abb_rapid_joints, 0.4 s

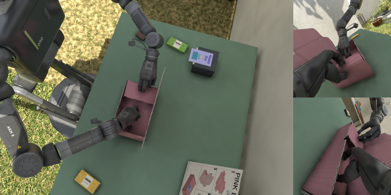R joints 33 43 -61 94 71 -38 -60, 434 -126 19, 35 2 -94, 6 100 5, 58, tips 14 11 124, 24 83 125, 7 84 125, -9 40 66, -21 39 60. L joints 39 33 -59 82 107 -47 -71, 435 30 84, 3 -42 -91, -10 90 -42, 29, tips 15 -24 125, 24 -69 125, 6 -68 125, -10 -40 66, -22 -39 60. Torso joints 378. Base. Camera 544 -383 1153, -7 32 -94, 96 29 3
T_ROB_R: MoveAbsJ [32.9,42.9,-61.3,94.1,70.8,-38.0,-60.4], vmax, fine, tool0;
T_ROB_R: g_MoveTo 57.8;
T_ROB_R: Set_thumb [14.3,11.1,124.3];
T_ROB_R: Set_index [23.9,83.5,125.3];
T_ROB_R: Set_middle [6.5,84.2,125.0];
T_ROB_R: Set_ring [-9.5,40.0,66.1];
T_ROB_R: Set_little [-21.1,38.8,59.8];
T_ROB_L: MoveAbsJ [39.1,32.9,-58.7,82.4,107.3,-47.2,-70.7], vmax, fine, tool0;
T_ROB_L: g_MoveTo 29.3;
T_ROB_L: Set_thumb [15.1,-24.2,124.8];
T_ROB_L: Set_index [24.2,-69.1,125.3];
T_ROB_L: Set_middle [6.2,-68.0,124.9];
T_ROB_L: Set_ring [-9.9,-40.4,66.4];
T_ROB_L: Set_little [-21.7,-39.4,60.1];
Set_torso [378.5];
Set_base [0.0,0.0,0.0];

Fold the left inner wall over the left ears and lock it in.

T_ROB_R: MoveAbsJ [32.4,42.7,-61.6,92.6,72.1,-37.5,-62.2], vmax, fine, tool0;
T_ROB_R: g_MoveTo 72.5;
T_ROB_R: Set_thumb [21.2,-1.0,124.3];
T_ROB_R: Set_index [24.9,87.5,125.3];
T_ROB_R: Set_middle [6.5,83.5,125.1];
T_ROB_R: Set_little [-20.9,38.8,59.9];
T_ROB_L: MoveAbsJ [46.2,34.0,-71.7,90.1,82.8,-39.8,-49.6], vmax, fine, tool0;
T_ROB_L: g_MoveTo 28.8;
T_ROB_L: Set_thumb [15.3,-24.9,124.8];
T_ROB_L: Set_index [24.2,-68.1,125.3];
T_ROB_L: Set_middle [6.2,-71.0,125.9];
T_ROB_L: Set_ring [-9.9,-40.6,66.4];
T_ROB_L: Set_little [-21.5,-39.3,60.2];
Set_torso [376.9];
Set_base [0.1,0.0,0.0];
